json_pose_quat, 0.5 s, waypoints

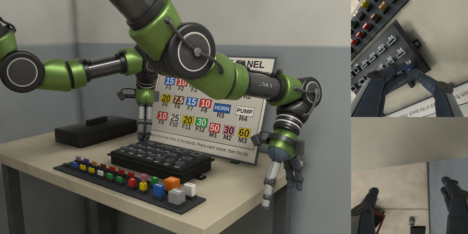R 569 -399 5, 0 0 -100, 100 0 0, 126, tips 0 -75 146, 12 74 147, -12 74 147. L 569 52 70, -20 -10 -97, 63 75 -21, 5, tips 0 11 143, 12 -13 146, -12 -10 145. Base. Camera -225 -773 376, 73 64 -22, 66 -75 -1
{"right": {"position": [0.569, -0.399, 0.005], "rotation": [0.001, -0.707, -0.707, 0.000], "gripper": 0.126, "thumb": [0.000, -0.075, 0.146], "index": [0.012, 0.074, 0.147], "middle": [-0.012, 0.074, 0.147]}, "left": {"position": [0.569, 0.052, 0.070], "rotation": [0.078, -0.344, -0.932, 0.084], "gripper": 0.005, "thumb": [0.000, 0.011, 0.143], "index": [0.012, -0.013, 0.146], "middle": [-0.012, -0.010, 0.145]}, "base": [0.000, 0.000, 0.000]}

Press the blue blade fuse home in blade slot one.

{"left": {"position": [0.567, 0.052, 0.079], "rotation": [0.046, -0.509, -0.858, 0.049], "gripper": 0.010, "thumb": [0.000, 0.014, 0.145], "middle": [-0.012, -0.013, 0.147]}}
